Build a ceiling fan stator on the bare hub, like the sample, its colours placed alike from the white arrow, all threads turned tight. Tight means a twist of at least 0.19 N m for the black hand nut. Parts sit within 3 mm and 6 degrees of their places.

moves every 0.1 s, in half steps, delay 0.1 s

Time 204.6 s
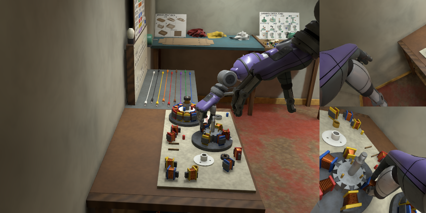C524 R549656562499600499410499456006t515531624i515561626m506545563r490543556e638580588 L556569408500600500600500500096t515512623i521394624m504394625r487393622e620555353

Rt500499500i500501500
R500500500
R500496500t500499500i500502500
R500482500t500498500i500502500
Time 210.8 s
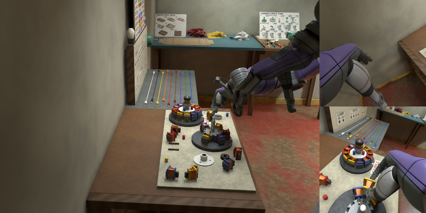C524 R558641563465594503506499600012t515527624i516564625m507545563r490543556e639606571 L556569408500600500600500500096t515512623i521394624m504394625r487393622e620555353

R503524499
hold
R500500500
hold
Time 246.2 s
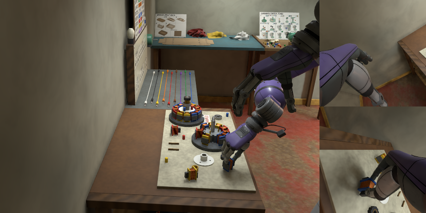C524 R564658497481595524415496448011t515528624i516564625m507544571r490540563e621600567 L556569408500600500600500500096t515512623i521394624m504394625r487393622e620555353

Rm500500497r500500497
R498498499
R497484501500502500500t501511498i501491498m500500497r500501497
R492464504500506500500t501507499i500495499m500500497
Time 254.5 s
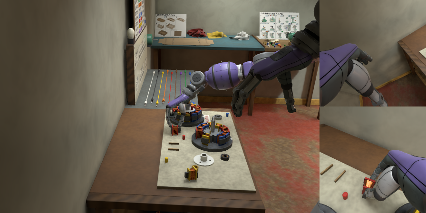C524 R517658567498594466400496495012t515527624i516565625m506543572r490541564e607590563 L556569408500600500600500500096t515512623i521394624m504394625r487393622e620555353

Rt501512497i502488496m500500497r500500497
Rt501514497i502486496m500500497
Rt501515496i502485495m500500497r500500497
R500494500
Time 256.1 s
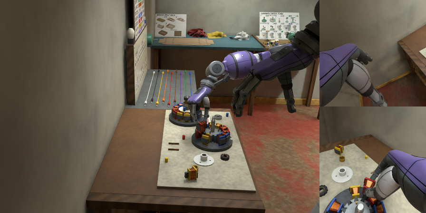C524 R542644545513594469410498456011t515528624i515565626m506544563r490542557e628584582 L556569408500600500600500500096t515512623i521394624m504394625r487393622e620555353

R500518500
hold
hold
hold
R499500502498500499500
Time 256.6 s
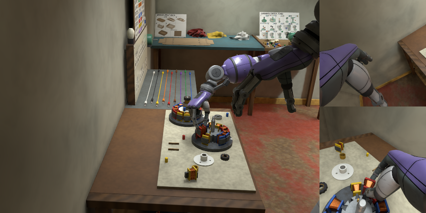C524 R542647545513594468410498456011t515528624i515565626m506544563r490542557e628587581 L556569408500600500600500500096t515512623i521394624m504394625r487393622e620555353

R499502502496498499500
R500506500
R498508499
R500510500
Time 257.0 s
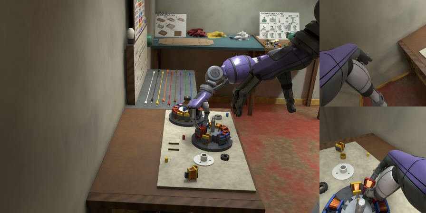C524 R542648545514593467411498455011t515528624i515565626m506544563r490542557e627587580 L556569408500600500600500500096t515512623i521394624m504394625r487393622e620555353

R500512500
R500512500
R500510500
R500510500
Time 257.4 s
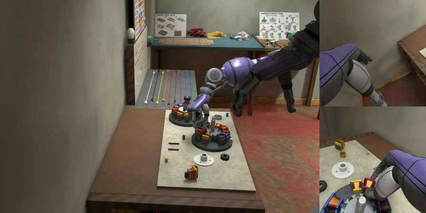C524 R542650545514593467411498455011t515528624i515565626m506544563r490542557e627589579 L556569408500600500600500500096t515512623i521394624m504394625r487393622e620555353

R500512500
R500512500
R500510500
R500506500
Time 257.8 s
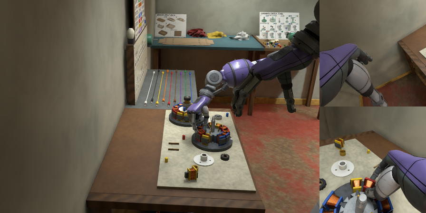C524 R542653545514593467411498455011t515528624i515565626m506544563r490542557e627590579 L556569408500600500600500500096t515512623i521394624m504394625r487393622e620555353

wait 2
Rt500507498i501492498
R500502500t500499500i500499500
Ri500501500
Rt500499500i500502500
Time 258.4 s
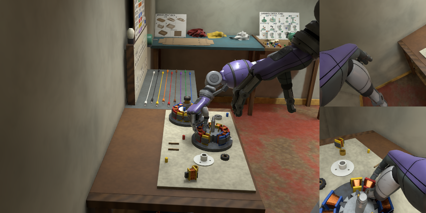C524 R542654545514593467411498455012t515527624i515565626m506544563r490542557e626590578 L556569408500600500600500500096t515512623i521394624m504394625r487393622e620555353

Rt500498500i500502500
Rt500497500i500502500
Rt500490500i500508499m500500502r500499503
Rt499489500i500507499m500499507r500499505
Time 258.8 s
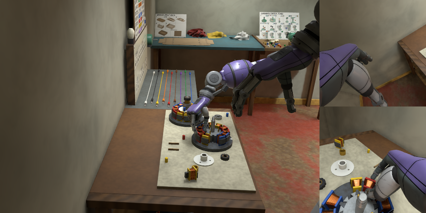C524 R542654545514593467411498455015t515526624i515568626m506544563r490542557e626590578 L556569408500600500600500500096t515512623i521394624m504394625r487393622e620555353

Rt499489500i500505500m500498508r500499505
Rt499493500i500501500m500499507r500499506
Rm500500504
R500500500m500501503r500499503
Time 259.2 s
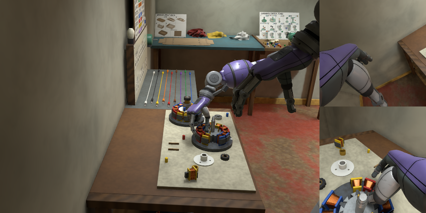C524 R542654545514593467411498455027t515516624i515575625m506543571r490541562e626590578 L556569408500600500600500500096t515512623i521394624m504394625r487393622e620555353

R500490500t499499501
R500474500r500500501
R494462481499502502500t500503500
R487462447499504502500t500504500
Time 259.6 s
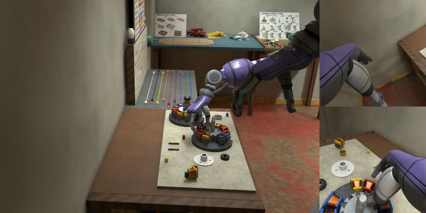C524 R542651545514593467411498455029t515515625i515575625m506543574r490540566e627589579 L556569408500600500600500500096t515512623i521394624m504394625r487393622e620555353

R482468415499504502500e481494495
R475480393499506502500t500502500e468502482
R471492379499506502500t500501500
R471498375499508504500
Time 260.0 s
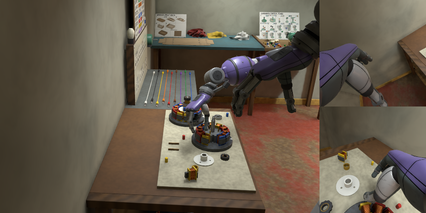C524 R538645529512593467409497458025t515518625i515575625m506544574r490540566e623588578 L556569408500600500600500500096t515512623i521394624m504394625r487393622e620555353

R472506377501508504500
R473514382501508504500
R474520389499506502500
R479528405499506502500
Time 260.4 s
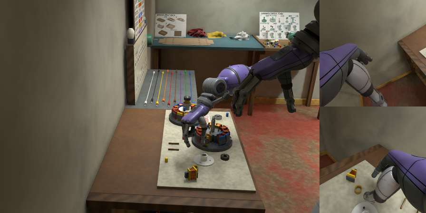C524 R532646502508594466407495463025t515519625i515575625m506544574r490540566e613594566 L556569408500600500600500500096t515512623i521394624m504394625r487393622e620555353

R485532431
R492534459501502503500
R495526483
hold
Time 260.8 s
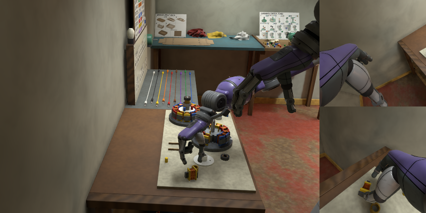C524 R528652486506594466406494466025t515519625i515575625m506544574r490540566e608600554 L556569408500600500600500500096t515512623i521394624m504394625r487393622e620555353

hold
R500500500
hold
R500508500t500505500i500495500
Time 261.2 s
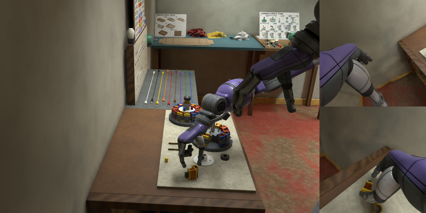C524 R528654485506594466406493466025t515519625i515575625m506544574r490540566e608601553 L556569408500600500600500500096t515512623i521394624m504394625r487393622e620555353

R498522499500502500500
R498524499t500505500
R500516500t500505500i500495500
R500506500t500505500
